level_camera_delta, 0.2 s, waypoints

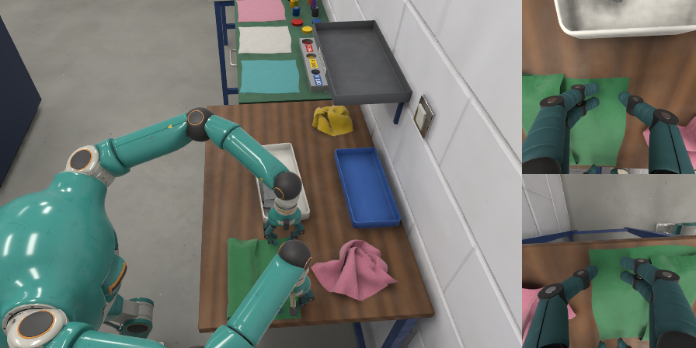R 63 1012 470, -1 100 0, -100 -1 -7, 31, tips 0 -25 145, 12 24 146, -12 23 146. L 55 1013 675, -2 100 0, 100 2 5, 27, tips 0 22 145, 12 -22 146, -12 -21 146. Base. Camera 1045, -1 74 68, 100 1 0

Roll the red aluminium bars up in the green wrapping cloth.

R500509500500500500500t500501500i500500500m500499501 L500509500500500500498t500502501i500499501m500498501
